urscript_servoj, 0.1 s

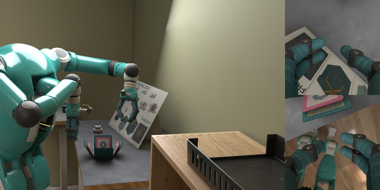R joints 69 36 -58 126 72 -105 170, 317 -55 97, 3 1 -100, 27 -96 0, 22, tips 0 -20 146, 12 19 147, -12 19 147. L joints 64 64 -47 107 90 -83 50, 454 192 131, 3 -29 -96, -100 5 -4, 23, tips 0 21 146, 12 -19 147, -12 -19 147. Torso joints 476. Base. Camera 1119 -1318 593, -35 91 -20, 93 37 3
servoj([1.2002, 0.6354, -1.0143, 2.1965, 1.2508, -1.8368, 2.9634]) # right
rq_move(210) # right
set_thumb([0.000, -0.020, 0.146]) # right
set_index([0.012, 0.019, 0.147]) # right
set_middle([-0.012, 0.019, 0.147]) # right
servoj([1.1106, 1.1213, -0.8158, 1.8660, 1.5743, -1.4451, 0.8652]) # left
rq_move(209) # left
set_thumb([0.000, 0.021, 0.146]) # left
set_index([0.012, -0.019, 0.147]) # left
set_middle([-0.012, -0.019, 0.147]) # left
set_torso([0.476])
set_base([0.000, 0.000, 0.0000])

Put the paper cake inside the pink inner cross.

servoj([1.2277, 0.6530, -1.0237, 2.2060, 1.2776, -1.8152, 2.9762]) # right
servoj([1.0220, 1.2284, -0.7520, 1.9463, 1.6158, -1.3715, 0.9678]) # left
set_base([0.000, 0.000, 0.0004])
